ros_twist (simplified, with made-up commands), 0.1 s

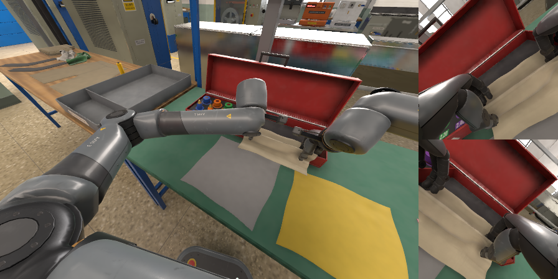R 505 -223 32, 0 1 -100, 96 -29 0, 5, tips 17 33 125, 24 54 126, 6 55 126, -13 40 63. L 558 -48 48, -1 0 -100, -96 27 1, 35, tips 17 -21 124, 26 -72 125, 6 -72 124, -13 -40 67. Base. Head 14 46. Camera 128 20 419, 68 17 -72, 25 -97 0

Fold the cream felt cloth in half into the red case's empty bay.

right_twist: {linear: {x: 0.000, y: 0.000, z: 0.000}, angular: {x: 0.00, y: 0.00, z: 0.00}}
right_gripper: {position: 0.000}
right_thumb: {thumb_x: 0.000, thumb_y: 0.000, thumb_z: 0.000}
right_index: {index_x: 0.000, index_y: 0.000, index_z: 0.000}
right_middle: {middle_x: 0.000, middle_y: 0.000, middle_z: 0.000}
right_ring: {ring_x: 0.000, ring_y: 0.000, ring_z: 0.000}
left_twist: {linear: {x: 0.000, y: 0.000, z: 0.000}, angular: {x: 0.00, y: 0.00, z: 0.00}}
left_gripper: {position: 0.031}
left_thumb: {thumb_x: 0.000, thumb_y: -0.042, thumb_z: -0.002}
left_index: {index_x: 0.000, index_y: 0.000, index_z: 0.000}
left_middle: {middle_x: 0.000, middle_y: 0.000, middle_z: 0.000}
left_ring: {ring_x: 0.000, ring_y: 0.000, ring_z: 0.000}
cmd_vel: {linear: {x: 0.000, y: 0.000}, angular: {z: 0.00}}
head: {pan: 0.00, tilt: 0.00}
